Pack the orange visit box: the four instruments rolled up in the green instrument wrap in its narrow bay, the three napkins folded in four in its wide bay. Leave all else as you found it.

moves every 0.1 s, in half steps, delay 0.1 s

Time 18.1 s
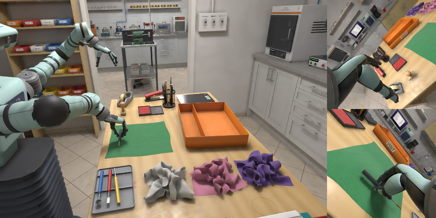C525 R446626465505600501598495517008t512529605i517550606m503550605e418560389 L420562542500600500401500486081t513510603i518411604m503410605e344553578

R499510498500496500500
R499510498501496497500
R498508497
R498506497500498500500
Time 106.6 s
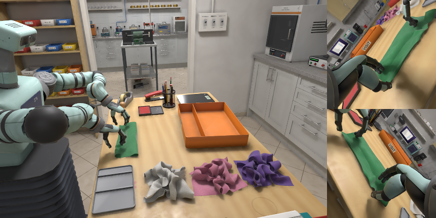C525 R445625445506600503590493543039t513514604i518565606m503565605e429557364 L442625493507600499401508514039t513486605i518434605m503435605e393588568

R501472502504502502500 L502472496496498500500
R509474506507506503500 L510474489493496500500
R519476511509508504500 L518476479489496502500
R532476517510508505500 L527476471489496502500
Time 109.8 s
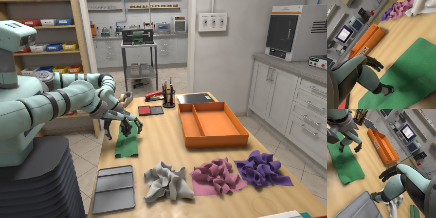C525 R456599418500600500588500547044t513511604i518568606m503568605e405548339 L459625467502600500401502488054t513494604i518428605m503427605e416584537

hold
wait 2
R496498505 L498496504
hold
R497496502
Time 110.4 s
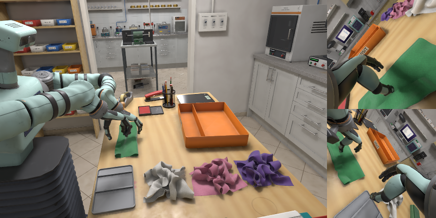C525 R456599418500600500588500547044t513511604i518568606m503568605e405548339 L459625467502600500401502488054t513494604i518428605m503427605e416584537

hold
hold
L497500502
L497504502
L497506502
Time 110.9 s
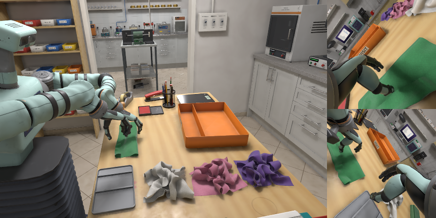C525 R456598418500600500588500547044t513511604i518568606m503568605e405548339 L459625467502600500401502488054t513494604i518428605m503427605e416584537

L497508499
L497510499498500501500
L497510502
L497508502
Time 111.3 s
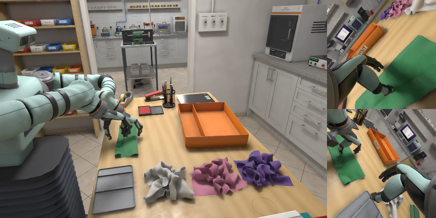C525 R456598418500600500588500547044t513511604i518568606m503568605e405548339 L459628467502600500401502488054t513494604i518428605m503427605e416585537

L498508501
L498506501
L497504502
hold
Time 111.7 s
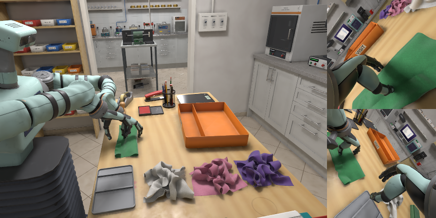C525 R456598418500600500588500547044t513511604i518568606m503568605e405548339 L459630467502600500401502488054t513494604i518428605m503427605e415587537

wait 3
Lt500493500i500506500m500506500
Lt500487500i500512500m500511500
Lt500487500i500512500m500512500
Lt500489500i500512500m500513500
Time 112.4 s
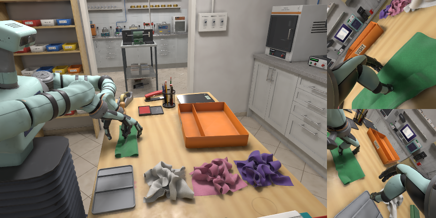C525 R456598418500600500588500547044t513511604i518568606m503568605e405548339 L459630467502600500401502488043t513488604i518433605m503432606e415587537

Lt500490500i500510500m500511500
Lt500502500i500506500m500503500
L498500501t500496499i500504499m501503499
Lt501490498i500507498m501505498
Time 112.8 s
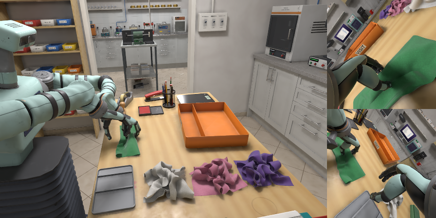C525 R456598418500600500588500547044t513511604i518568606m503568605e405548339 L459630467502600500401502488028t513483605i518443606m503442606e415587537

hold
hold
hold
hold
